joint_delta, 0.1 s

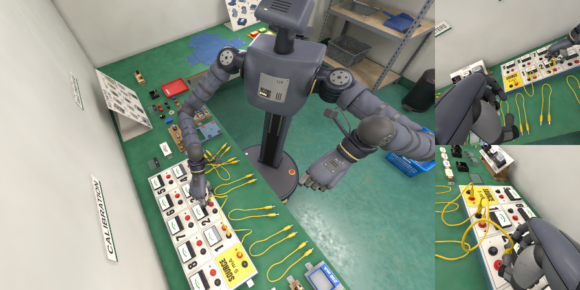R joints 44 31 -50 96 43 -61 41, 593 -66 104, -3 32 -95, 97 24 5, 2, tips 18 34 106, 18 57 108, 7 45 62, -10 43 56, -22 42 51. L joints 71 66 -39 117 91 -86 30, 469 246 373, -8 -19 -98, -93 38 0, 13, tips 17 -27 106, 17 -67 108, 7 -43 74, -10 -40 66, -21 -39 60. Torso joints 718. Base. Camera 837 203 975, -47 -36 -81, -50 86 -9

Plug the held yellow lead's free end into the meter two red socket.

R493495491489481506497498t499506496i502490493m500499501r500500500l501499500 L500500500500500500500501t500501500i500500500m500500500r500500500l500500500 B500500500
